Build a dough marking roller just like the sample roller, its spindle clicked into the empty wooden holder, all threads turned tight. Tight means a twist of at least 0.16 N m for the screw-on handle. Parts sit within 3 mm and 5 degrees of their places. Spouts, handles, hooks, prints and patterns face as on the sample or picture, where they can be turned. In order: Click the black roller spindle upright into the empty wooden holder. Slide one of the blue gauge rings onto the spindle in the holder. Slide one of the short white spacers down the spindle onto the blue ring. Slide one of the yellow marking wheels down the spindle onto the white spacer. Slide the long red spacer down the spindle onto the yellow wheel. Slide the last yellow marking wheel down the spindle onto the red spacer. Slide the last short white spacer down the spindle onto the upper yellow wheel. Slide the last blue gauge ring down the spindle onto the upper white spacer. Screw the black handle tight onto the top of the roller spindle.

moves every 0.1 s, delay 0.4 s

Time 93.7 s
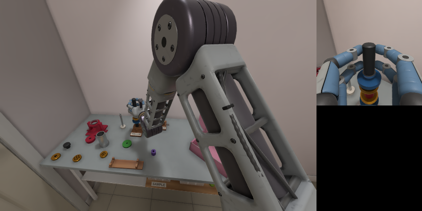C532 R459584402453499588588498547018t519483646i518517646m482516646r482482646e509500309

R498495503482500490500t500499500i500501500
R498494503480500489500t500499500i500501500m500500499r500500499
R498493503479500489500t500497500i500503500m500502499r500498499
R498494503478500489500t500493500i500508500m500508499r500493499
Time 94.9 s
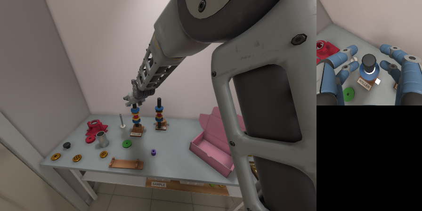C532 R458580404465568564587499549044t519470647i518530647m482531647r482469647e517488295

R496500497491458474500
R495501497491454476500
R496501497489452479500
R496501497488451481500
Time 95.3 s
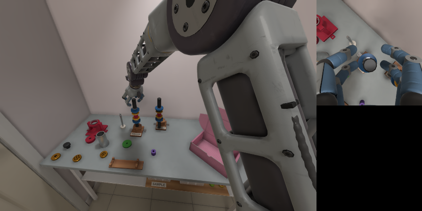C532 R457580404476588541568486572046t519469647i518531647m482531646r482469647e513493302

R497501498489451485500
R499501497491450488500
R502501497494450492500
R503500497497450496500
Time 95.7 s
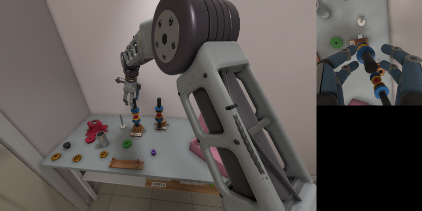C532 R455580402489598516504485599046t519469647i518531647m482531646r482469647e506505312

R505500497498450498500
R506500497499449500500
R507500497500449500500
R507499497500450500500
